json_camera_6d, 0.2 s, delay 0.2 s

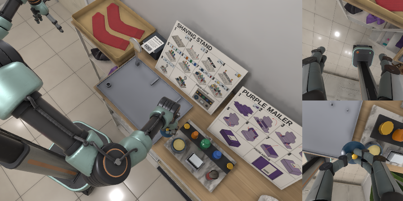R 71 131 952, 4 43 90, 89 39 -23, 2, tips 0 -9 144, 12 11 146, -12 9 146. L -539 -403 1100, 0 42 91, 88 43 -20, 126, tips 0 75 145, 12 -74 147, -12 -74 147. Base. Camera 1032, 0 -41 -91
{"right": {"position": [0.071, 0.131, 0.952], "rotation": [0.451, -0.813, 0.368, 0.892, 0.389, -0.231], "gripper": 0.002, "thumb": [0.000, -0.009, 0.144], "index": [0.012, 0.011, 0.146], "middle": [-0.012, 0.009, 0.146]}, "left": {"position": [-0.539, -0.403, 1.100], "rotation": [0.473, -0.802, 0.365, 0.881, 0.429, -0.199], "gripper": 0.126, "thumb": [0.000, 0.075, 0.145], "index": [0.012, -0.074, 0.147], "middle": [-0.012, -0.074, 0.147]}, "base": [0.000, 0.000, 0.000]}

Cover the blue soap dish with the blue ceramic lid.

{"right": {"position": [0.129, 0.185, 0.936], "rotation": [0.515, -0.781, 0.355, 0.856, 0.443, -0.267], "gripper": 0.000, "thumb": [0.000, 0.013, 0.131], "index": [0.012, -0.008, 0.137], "middle": [-0.012, -0.007, 0.138]}, "left": {"position": [-0.539, -0.403, 1.101], "rotation": [0.473, -0.801, 0.367, 0.881, 0.429, -0.199], "gripper": 0.126, "thumb": [0.000, 0.075, 0.145], "index": [0.012, -0.074, 0.147], "middle": [-0.012, -0.074, 0.147]}, "base": [0.000, 0.000, 0.000]}
